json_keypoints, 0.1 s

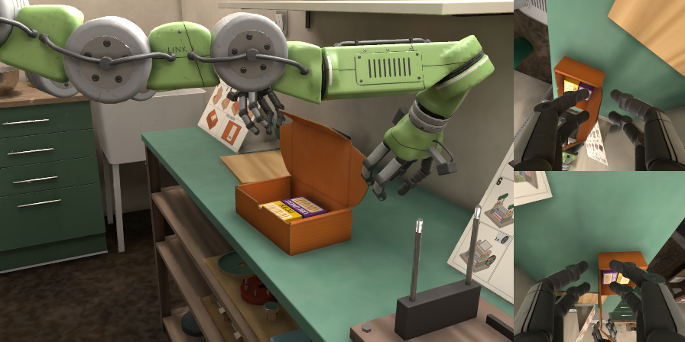R 691 -223 154, -3 50 -87, -100 -6 0, 29, tips 18 -23 146, 18 22 146, -18 23 147, -18 -22 146. L 651 200 171, 5 -59 -81, 91 36 -20, 30, tips 19 23 147, 18 -23 147, -18 -23 146, -18 22 146. Base. Camera 144 -901 470, 38 87 -32, 92 -40 -1
{"right": {"points": [695.2, -282.7, 257.7, 715.7, -221.7, 153.5, 666.7, -224.8, 153.6], "thumb": [18.3, -22.9, 146.5], "index": [18.4, 22.3, 146.4], "middle": [-18.4, 22.9, 146.6], "ring": [-18.4, -22.2, 146.2]}, "left": {"points": [644.6, 270.0, 267.7, 673.6, 208.8, 165.6, 628.4, 190.8, 175.7], "thumb": [18.6, 23.1, 146.6], "index": [18.4, -22.6, 146.8], "middle": [-18.4, -22.6, 146.4], "ring": [-18.4, 22.3, 146.4]}, "base": [0.0, 0.0, 0.000]}

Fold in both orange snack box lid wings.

{"right": {"points": [695.2, -283.0, 258.2, 716.0, -222.1, 154.0, 666.8, -225.1, 154.1], "thumb": [18.3, -22.9, 146.4], "index": [18.4, 22.7, 146.1], "middle": [-18.4, 23.1, 146.6], "ring": [-18.4, -22.4, 146.2]}, "left": {"points": [655.7, 264.1, 257.1, 686.2, 205.9, 153.6, 636.8, 200.3, 154.2], "thumb": [18.6, 22.4, 146.8], "index": [18.4, -22.9, 146.8], "middle": [-18.4, -22.8, 146.5], "ring": [-18.4, 22.1, 145.9]}, "base": [0.1, 0.0, 0.000]}
